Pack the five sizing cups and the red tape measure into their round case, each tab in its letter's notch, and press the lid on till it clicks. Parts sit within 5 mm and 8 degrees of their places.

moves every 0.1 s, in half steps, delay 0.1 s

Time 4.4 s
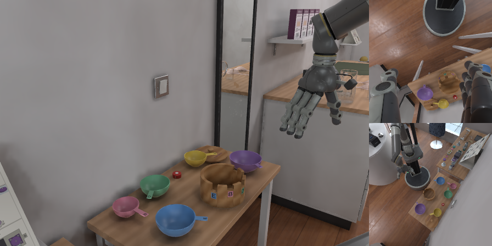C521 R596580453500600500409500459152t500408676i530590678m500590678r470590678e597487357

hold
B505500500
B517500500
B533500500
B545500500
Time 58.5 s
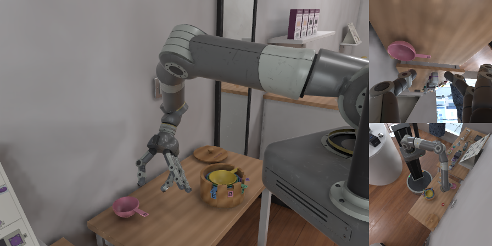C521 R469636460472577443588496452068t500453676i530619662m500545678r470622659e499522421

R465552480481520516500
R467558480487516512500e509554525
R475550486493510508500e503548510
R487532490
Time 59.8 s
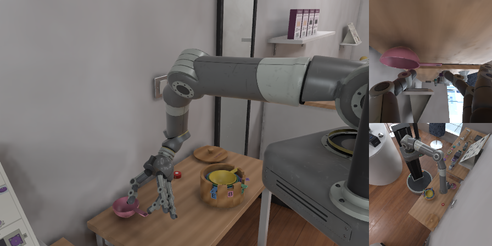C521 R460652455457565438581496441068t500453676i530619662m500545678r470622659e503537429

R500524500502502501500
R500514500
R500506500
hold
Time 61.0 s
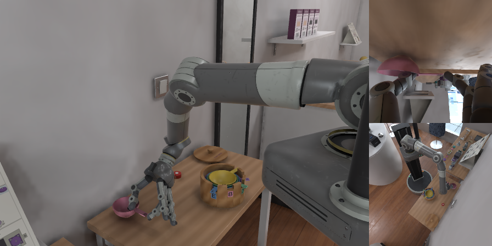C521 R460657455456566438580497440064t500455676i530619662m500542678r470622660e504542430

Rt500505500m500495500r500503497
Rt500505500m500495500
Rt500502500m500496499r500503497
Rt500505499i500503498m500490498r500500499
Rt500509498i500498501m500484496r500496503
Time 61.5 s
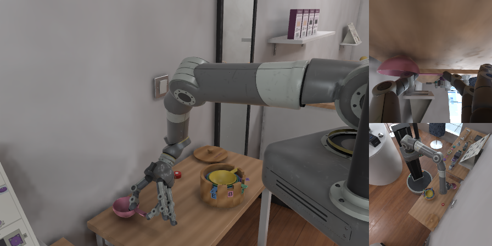C521 R460657455456566438580497440057t500459676i530619662m500539678r470620661e504542430

Ri500494504r500494505
Rt500511498i500492506m500484497r500495504
Ri500492505r500496503
Ri500492505
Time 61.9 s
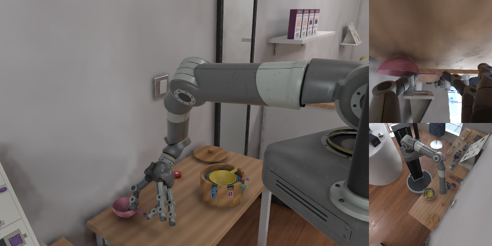C521 R460657455456566438580497440055t500459676i530613666m500538678r470612667e504542430

Ri500492505r500497502
Ri500492505
R500498500i500492505
R500494500i500494503r500499501
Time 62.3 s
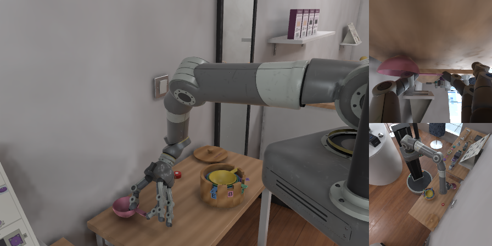C521 R460657455456566438580497440055t500460676i530603673m500538678r470608670e504542430

R500492500
R500488500
R500486500i500497501
R502482501
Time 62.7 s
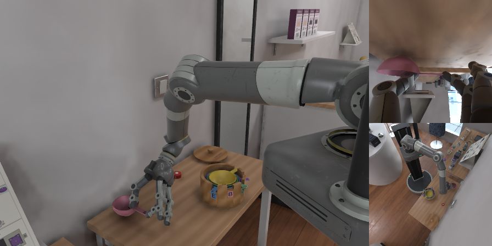C521 R460655455456566438580497440055t500460676i530598675m500538678r470606671e504540430

R504480500
R516470502
R536454508500502500500
R553442512500510500500
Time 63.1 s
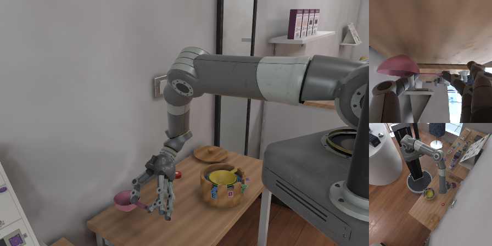C521 R462650456456566439580497440055t500460676i530595676m500538678r470606672e503536429

R567434511500518500500e506430500
R574432510499520502500e510428497
R577434511499522502500e514432501
R585448514498524499500
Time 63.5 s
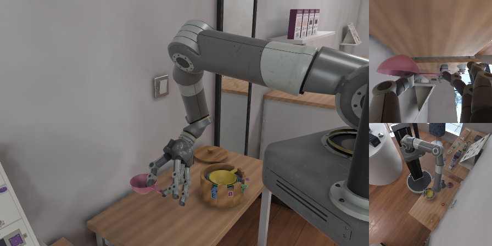C521 R477635459447566446570498429055t500460676i530595676m500538678r470606672e504520429

R594466518498524499500
R598484519499522502500
R601494523499524502500e536492540
R601500523499524502500e534500539
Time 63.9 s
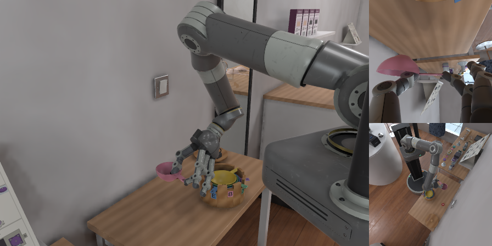C521 R498628463437565457555499417055t500460676i530595676m500538678r470606672e510510433

R601502521500524500500
R601502523500524500500
R600502525500524500500
R598508524500524500500e552512548
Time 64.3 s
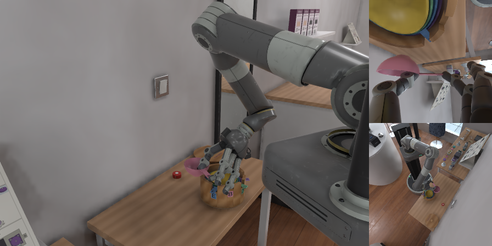C521 R520629469430565470538499408055t500460676i530595676m500538678r470606672e519510443

R594518522500524500500e552524548
R572532518500520500500
R543548511500512500500
R517550505
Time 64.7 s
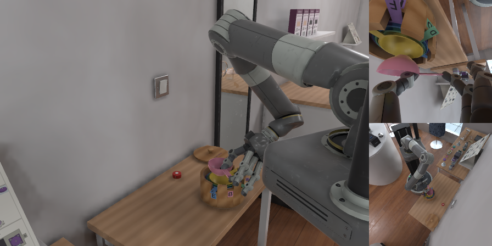C521 R538634474426565482523499403055t500460676i530595676m500538678r470606672e531515454

R504536501
R500520500
hold
R500502500503502499500
